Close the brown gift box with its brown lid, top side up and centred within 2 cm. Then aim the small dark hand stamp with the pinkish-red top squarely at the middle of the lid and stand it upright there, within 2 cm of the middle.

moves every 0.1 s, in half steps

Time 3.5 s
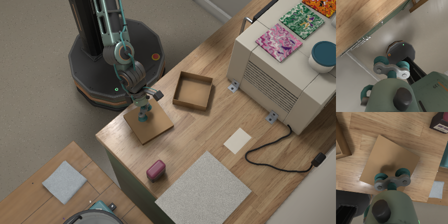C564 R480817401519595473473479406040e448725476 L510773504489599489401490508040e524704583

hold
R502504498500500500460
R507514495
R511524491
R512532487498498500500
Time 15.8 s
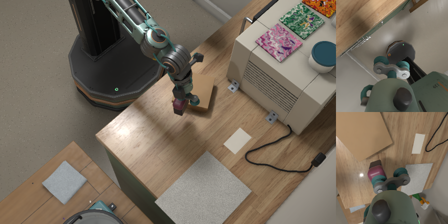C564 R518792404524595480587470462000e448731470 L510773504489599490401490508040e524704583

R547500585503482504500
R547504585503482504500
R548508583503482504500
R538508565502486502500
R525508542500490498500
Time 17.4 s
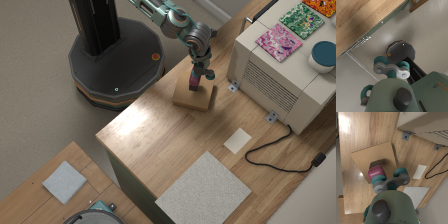C564 R530795426520597487595478477000e456730480 L510773504489599489401490508040e524704583

hold
R500520498499502496500
R498536498500504498500
R500534498
R502524498
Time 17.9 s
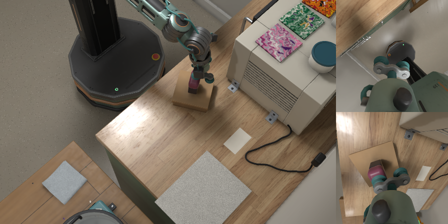C564 R530801426517598488595480475000e457733479 L510773504489599490401490508040e524704583

R502516500
R502508500
R500506498
hold
hold
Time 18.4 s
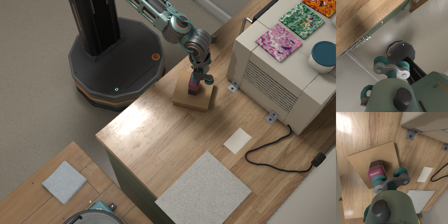C564 R530803426517598488595480475000e458734480 L510773504489599489401490508040e524704583

R502504498500500500530
hold
hold
hold
hold
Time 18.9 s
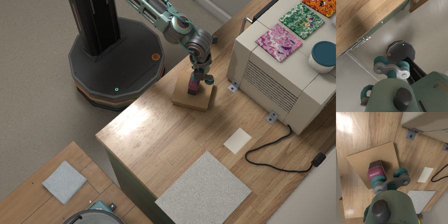C564 R530803426516598488595481475040e458734479 L510773504489599489401490508040e524704583

R498498498
R498496498
R494488501
R489478505
R485460508
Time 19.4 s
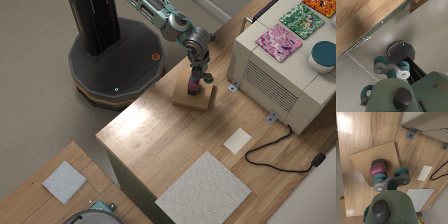C564 R528799427517598488595480475040e457731480 L510773504489599490401490508040e524704583

R478446515e483460520
R458442531e475438537
R440444543e463422552
R431450551e456422559
R429456551e456432559
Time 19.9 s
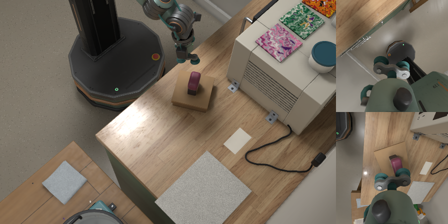C564 R514785437518598487595479475040e448714492 L510773504489599490401490508040e524704583

R442464541e463448550
R460474529
R480488514
R496496503
R500500500
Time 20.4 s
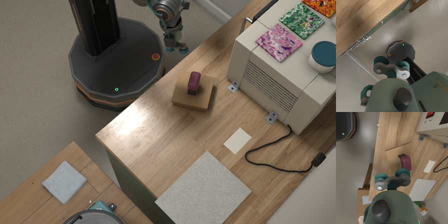C564 R507780442518598488595480475040e442705500 L510773504489599490401490508040e524704583

hold
hold
hold
hold
R498500502
hold
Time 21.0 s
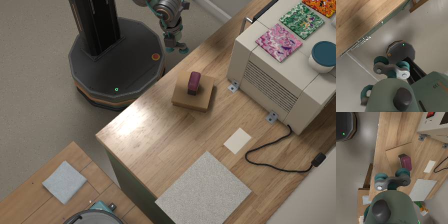C564 R506780442517598488595480475040e442705500 L510773504489599490401490508040e524704583

hold
hold
hold
hold
hold
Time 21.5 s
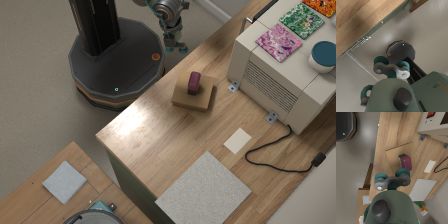C564 R506780443517598488595480475040e442705501 L510773504489599490401490508040e524704583

hold
hold
hold
hold
hold
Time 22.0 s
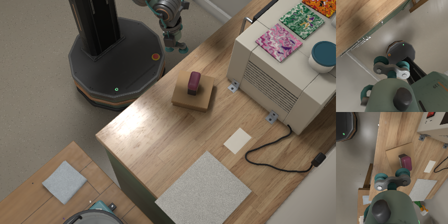C564 R506780443517598488595480475040e442705501 L510773504489599489401490508040e524704583

done
